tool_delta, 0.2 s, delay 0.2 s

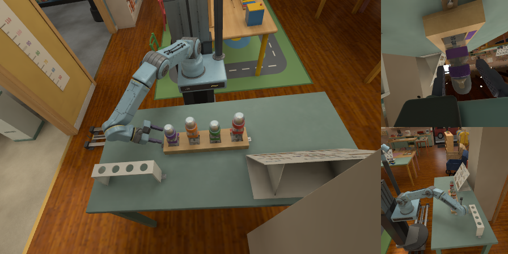R -236 702 415, 81 59 1, -1 -1 100, 55. Base. Camera 806, -11 82 56, 99 13 0

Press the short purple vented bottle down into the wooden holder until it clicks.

R499501516500500500500 B500500500
